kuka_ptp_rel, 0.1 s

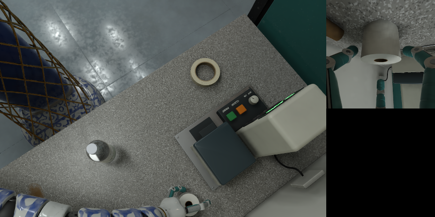R joints 11 27 -27 0 15 -16 -93, 855 370 64, 26 62 -74, -65 68 33, 94, tips 0 -56 147, 47 27 146, -47 27 147. Torso joints 599. Camera 715 348 939, -20 14 -97, 57 82 0

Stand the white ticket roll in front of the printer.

GRIP(95.2)
